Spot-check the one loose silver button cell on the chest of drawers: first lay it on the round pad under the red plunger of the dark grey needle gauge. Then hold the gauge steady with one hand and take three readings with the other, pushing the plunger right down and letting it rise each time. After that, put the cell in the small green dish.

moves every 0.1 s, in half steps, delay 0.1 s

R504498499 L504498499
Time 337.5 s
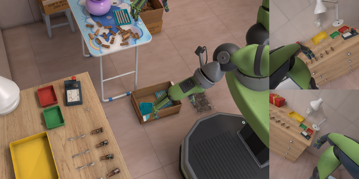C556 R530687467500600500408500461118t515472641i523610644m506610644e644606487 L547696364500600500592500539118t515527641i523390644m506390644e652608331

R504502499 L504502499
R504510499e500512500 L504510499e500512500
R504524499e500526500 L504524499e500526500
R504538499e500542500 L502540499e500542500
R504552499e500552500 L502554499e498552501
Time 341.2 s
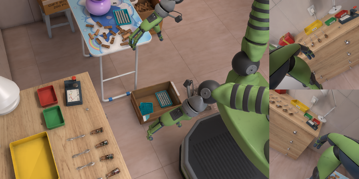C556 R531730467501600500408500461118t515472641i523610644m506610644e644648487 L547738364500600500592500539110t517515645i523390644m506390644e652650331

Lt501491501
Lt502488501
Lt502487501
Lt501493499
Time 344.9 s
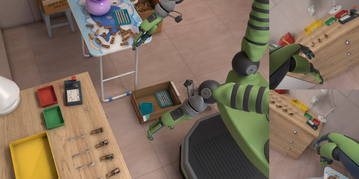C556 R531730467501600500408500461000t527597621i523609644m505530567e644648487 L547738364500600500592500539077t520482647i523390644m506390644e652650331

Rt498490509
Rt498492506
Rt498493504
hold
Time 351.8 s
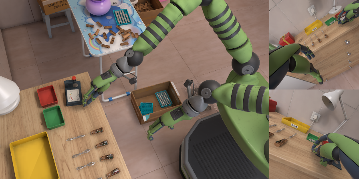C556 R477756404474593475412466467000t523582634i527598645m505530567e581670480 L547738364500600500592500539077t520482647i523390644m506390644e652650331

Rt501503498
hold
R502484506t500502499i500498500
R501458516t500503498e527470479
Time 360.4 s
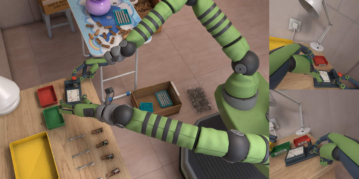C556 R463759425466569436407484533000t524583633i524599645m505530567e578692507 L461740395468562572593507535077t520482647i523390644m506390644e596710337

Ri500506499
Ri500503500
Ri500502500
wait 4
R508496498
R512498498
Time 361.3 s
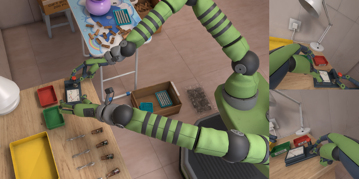C556 R463759425466569436407484533000t524583633i523607644m505530567e578692507 L461740395468562572593507535077t520482647i523390644m506390644e596710337

R515498495
R515498495
R513496494
R511496494
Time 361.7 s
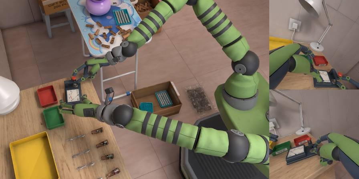C556 R464759425466569436407484533000t524583633i523607644m505530567e578692508 L461740395468562572593507535077t520482647i523390644m506390644e596710337

hold
R505498496
hold
hold
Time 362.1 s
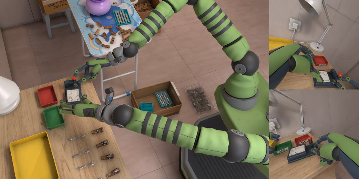C556 R465759424466569436407484533000t524583633i523607644m505530567e579692508 L461740395468562572593507535077t520482647i523390644m506390644e596710337

hold
hold
hold
R502494512 L500516515501500502500
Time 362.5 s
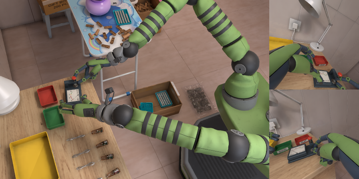C556 R465759424466569436407484533000t524583633i523607644m505530567e579692508 L461740395468562572593507535077t520482647i523390644m506390644e596710337

R499490523 L497536528499500504500
R501482535504502501500 L495554544497500505500
R503474537511504501500 L492560547498500507500
R505466523525506500500 L494556540
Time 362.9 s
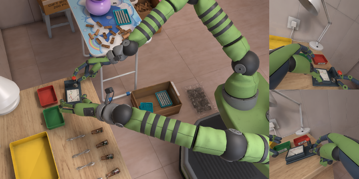C556 R465758427466569436407484533000t524583633i523607644m505530567e580690508 L461744399468561572593508535077t520482647i523390644m506390644e595713339

R509458508536506501500 L496550533
R509454495544508501500 L498540526
R510450491548510499500 L500532519
R508452487550510499500 L502520512
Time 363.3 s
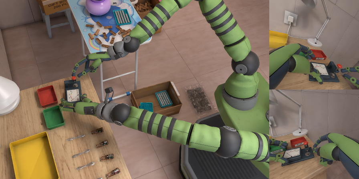C556 R466754430464578449408479533000t524583633i523607644m505530567e583678499 L459753405467561572593510535077t520482647i523390644m506390644e593718344

R510454484550510499500e504458434
R511460475544510501500
R511466467538508500500
R507476456525506500500
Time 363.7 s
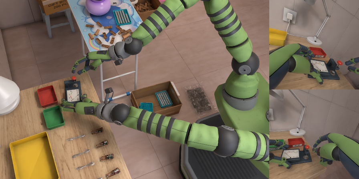C556 R466748430462588473410470531000t524583633i523607644m505530567e585670487 L459756406466561572593510535077t520482647i523390644m506390644e593719345

R505486450
R504494461
hold
R503498491
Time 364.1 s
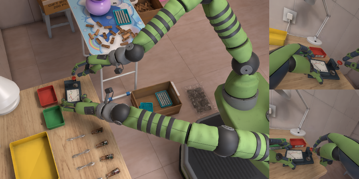C556 R467745423461591484411467530000t524583633i523607644m505530567e583669482 L459756406466561572593510535077t520482647i523390644m506390644e593719345

hold
hold
hold
Lt501490501i500505501m500506501
hold
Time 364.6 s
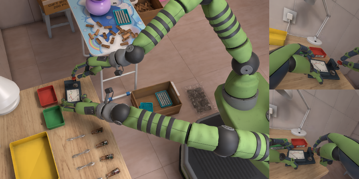C556 R467745422461591484411467530000t524583633i523607644m505530567e582670482 L459756406466561572593510535077t520482647i523390644m506390644e593719345

Lt501490501m500506501
Lt501493500i500503500m500505500
Lt501494499m500505500
Lm500506500
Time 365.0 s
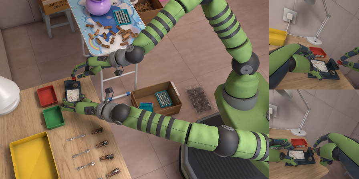C556 R467745422461591484411467530000t524583633i523607644m505530567e582670482 L459756406466561572593510535062t522473648i523396645m506395645e593719345

Li500502500m500506500
hold
Li500502500
Lm500506500
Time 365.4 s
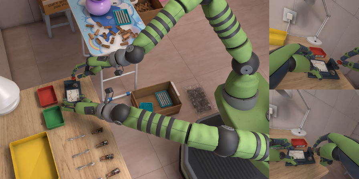C556 R467745422461591484411467530000t524583633i523607644m505530567e582670482 L459756406466561572593511535061t522473647i523398644m506396644e593719345

hold
hold
Rt500501500
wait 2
Rt500499501
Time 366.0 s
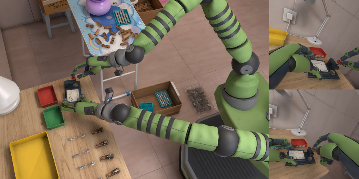C556 R467745422461591484411467530000t524584633i523607644m505530567e582670482 L459756406466561572593511535061t522473647i523398644m506396644e593719345

hold
hold
hold
Rt500501500
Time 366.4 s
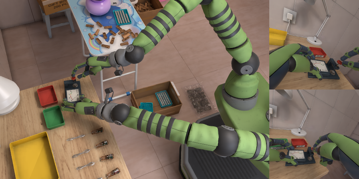C556 R467745422461591484411467530000t524583634i523607644m505530567e582670482 L459756406466561572593511535061t522473647i523398644m506396644e593719345

hold
hold
R501506497t499498501
R499516498t500501500
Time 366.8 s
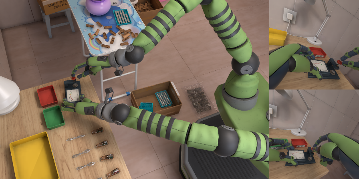C556 R467745422461591484411467530000t524584633i523607644m505530567e582670482 L459756406466561572593511535061t522473647i523398644m506396644e593719345

R499526498
R500526500t500501499
R500520500t500498501
Rt500499500i501501500
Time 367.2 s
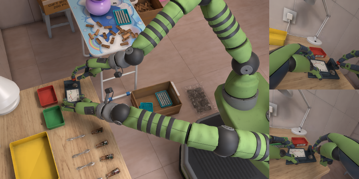C556 R467749422461591484411467530000t524584633i523607644m505530567e580671482 L459756406466561572593511535061t522473647i523398644m506396644e593719345

Rt500501499
Rt500502499
Ri500499500
Rt500501500i499497501
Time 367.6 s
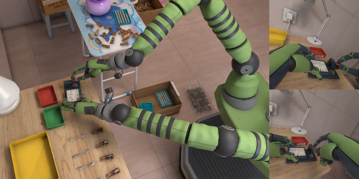C556 R467750422460590484411466530000t524584633i524609644m505530567e580672482 L459756406466561572593511535061t522472647i523398644m506396644e593719345

Rt500500501i498496501
Ri498495501
Rt500498501i498495501
Ri498495501
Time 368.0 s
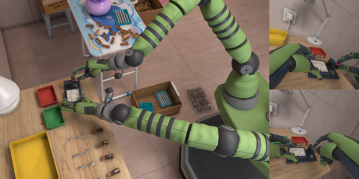C556 R467750422460590484411466530000t524584633i523608644m505530567e580672482 L459756406466561572593511535061t522472647i523398644m506396644e593719345

R504498499
R504490499t500501500
R504480499
R504474499t500501500
R504472499t500499500
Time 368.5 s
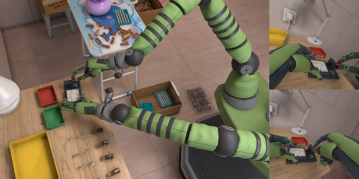C556 R467749422461590484411466530000t524583634i522606644m505530567e581671482 L459756406466561572593511535061t522473647i523398644m506396644e593719345

hold
R502490499t500499501
R502504499t500502499
R502514499
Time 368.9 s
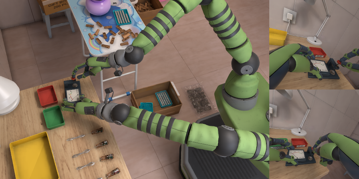C556 R467746422461591484411467530000t524582634i521603645m505530567e582670482 L459756406466561572593511535060t522472647i523398644m506396644e593719345

R502522499t500501500
R502522499
R502516499
hold
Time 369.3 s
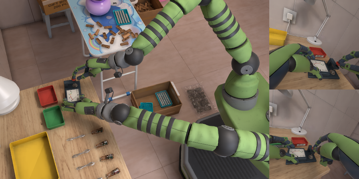C556 R467749422461591484411467530000t524584633i521604645m505530567e581671482 L459756406466561572593511535060t522472647i523398644m506396644e593719345

hold
hold
hold
hold
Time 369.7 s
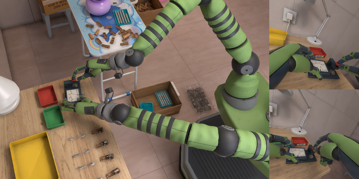C556 R467749422460590484411466530000t523583633i522605644m505530567e581671482 L459756406466561572593511535060t522472647i523398644m506396644e593719345

hold
hold
Ri500499500
R502500499
R502490499
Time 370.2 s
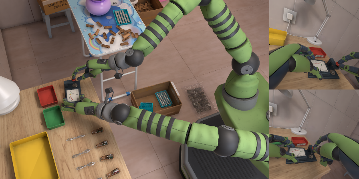C556 R467749422460590484411466530000t523583633i522605644m505530567e581671482 L459756406466561572593511535060t522472647i523398644m506396644e593720345

R502480499
R502474499
R504474499
hold
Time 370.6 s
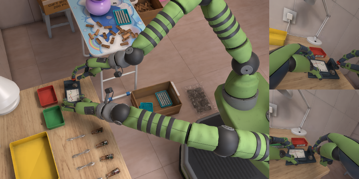C556 R467747422461591484411467530000t523583633i522604644m505530567e581670481 L459756406466561572593511535060t522472647i523398644m506396644e593719345

R502494499
R502508499
R502518499e485514507
R502524499
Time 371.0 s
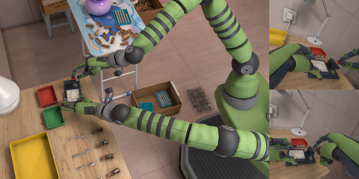C556 R467746422461591484411467530000t523583633i522604644m505530567e582670481 L459756406466561572593511535060t522472647i523398644m506396644e593719345

R502522499
R504514499500498500500
hold
hold
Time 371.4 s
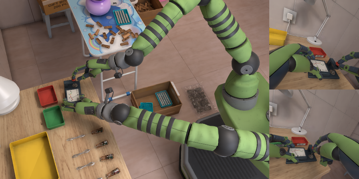C556 R467749422460590484411466530000t523583633i522606644m505530567e580671482 L459756406466561572593511535060t522472647i523398644m506396644e593719345

hold
hold
hold
hold
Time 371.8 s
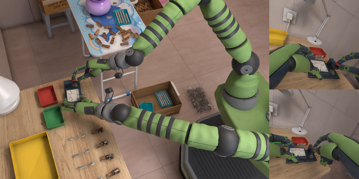C556 R467749422460590484411466529000t523583633i522606644m505530567e580671482 L459756406466561572593511535060t522472647i523398644m506396644e593719345

hold
hold
R502488499
R501474504
R497470522
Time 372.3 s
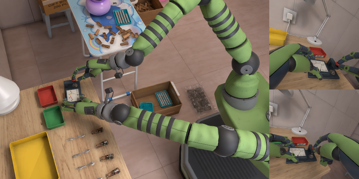C556 R467748422461590484411466529000t523583633i522605644m505530567e581671482 L459756406466561572593511535060t522472647i523398644m506396644e593719345

R493476544497500499500i500499500
R491492551487496500500
R493504542473490500500
R495516529462486500500
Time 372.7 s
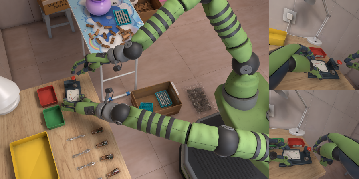C556 R465746428461590481410468529000t523583633i522604644m505530567e583669484 L459756406466561572593511535060t522472647i523398644m506396644e593719345

R497524524458484499500
R498530521456484499500
R500532519456482499500
R500532515456482499500
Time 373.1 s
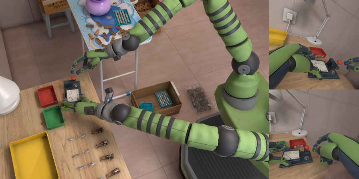C556 R464750431464583458408474528000t523583633i522604644m505530567e585672491 L459756406466561572593511535060t522472647i523398644m506396644e593719345

R499530511456484499500
R498530507454488500500
R496532501453492503500
R497530497453494503500
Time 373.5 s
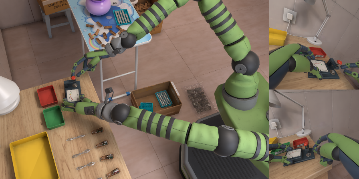C556 R464755431469571436405482526000t523583633i522604644m505530567e583683504 L459756406466561572593511535060t522472647i523398644m506396644e593719345

R496526493454496502500
R497520490461498502500
R497514490469498502500
R500508494
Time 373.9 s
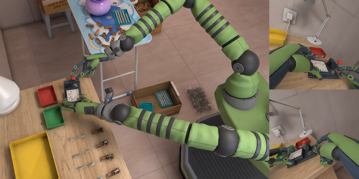C556 R463758429470554421405487527000t523583633i522604644m505530567e580705519 L459756406466561572593511535060t522472647i523398644m506396644e593719345

hold
hold
hold
Ri500501500
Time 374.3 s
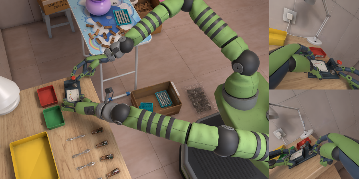C556 R463759428471549418405489528000t523583633i522604644m505530567e580714522 L459756406466561572593511535060t522472647i523398644m506396644e593719345

Ri501503500
hold
Ri501503500
Ri501502500
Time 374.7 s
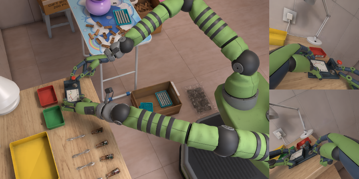C556 R463759428471549418405489528000t523583633i523607644m505530567e580714522 L459756406466561572593511535060t522472647i523398644m506396644e593719345

hold
Ri500501500
hold
hold
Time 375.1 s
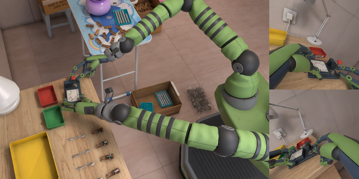C556 R463759428471549418405489528000t523583633i523608644m505530567e580714522 L459756406466561572593511535060t522472647i523398644m506396644e593719345

R503498489
R502500480
R504500473
R504500473
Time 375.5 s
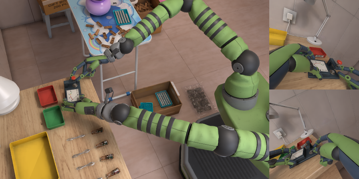C556 R463759427471549418405489528000t523583633i523609644m505530567e579714522 L459756406466561572593511535060t522472647i523398644m506396644e593719345

R504498473e488520495
R505498475e491518497
Re490514495
hold
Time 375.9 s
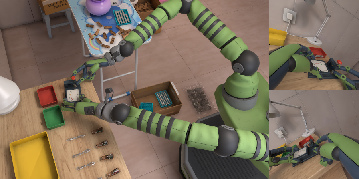C556 R464759423471549418405489527000t523583633i523609644m505530567e577716521 L459756406466561572593511535060t522472647i523398644m506396644e593719345

R503496497
hold
hold
Ri501495501
hold
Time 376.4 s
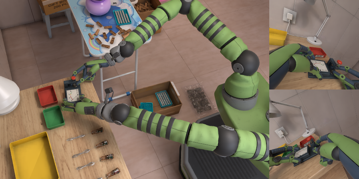C556 R464759422471549418405489528000t523583633i523609644m505530567e577717521 L459756406466561572593511535060t522472647i523398644m506396644e593719345

hold
Ri500498500
hold
Ri500499500
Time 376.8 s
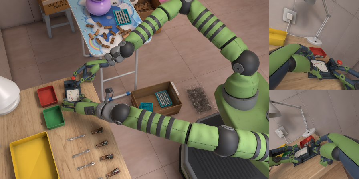C556 R464759422471549418405489528000t523583633i524603645m505530567e577717521 L459756406466561572593511535060t522472647i523398644m506396644e593719345

Ri500498500
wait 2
R501498504
R501498510i500499500
R502500514
R503500516t500501499
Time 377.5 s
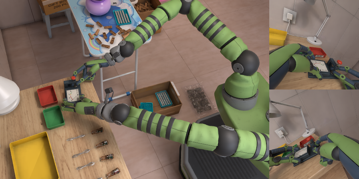C556 R464759423471549418405489528000t523583634i524601645m505530567e577717521 L459756406466561572593511535060t522472647i523398644m506396644e593719345

R505500515t500502499i499499499
R507498515t501503498i498500499
Rt501503498i498499499
Rt501503498i498497500
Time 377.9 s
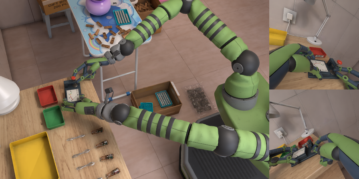C556 R464760425471549418405489528000t524585633i523601644m505530567e579716522 L459756406466561572593511535060t522472647i523398644m506396644e593719345

Rt500501499i499495500
Rt499499501i501494501
Rt499498502i502494501
Ri502495500
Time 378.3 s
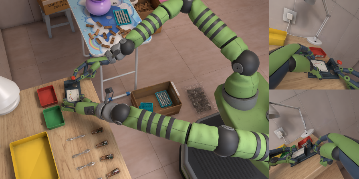C556 R464759426470549418405489528000t524587631i522598644m505530567e579716523 L459756406466561572593511535060t522472647i523398644m506396644e593719345

R504494499t499496502
R502486499t499495503i500499500
R503480501504500501500i499501500
R503478501513502500500t500499501i499502500
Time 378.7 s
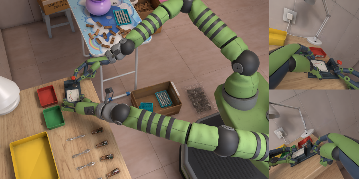C556 R464759426470549418405489528000t523583633i524594644m505530567e579716523 L459756406466561572593511535060t522472647i523398644m506396644e593719345

R504480501525502500500
R504484501536504501500
R505484503544504501500
R504486505546506500500t500501500
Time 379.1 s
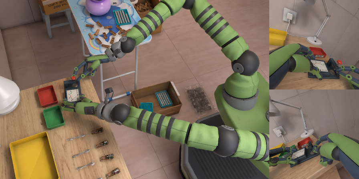C556 R464757427470557424405486527000t523582634i523596644m505530567e580705518 L459756406466561572593511535060t522472647i523398644m506396644e593719345

R504484507549506501500
R506486506549506501500
R506486506549506501500t499498501
R506486506549506501500t500501499
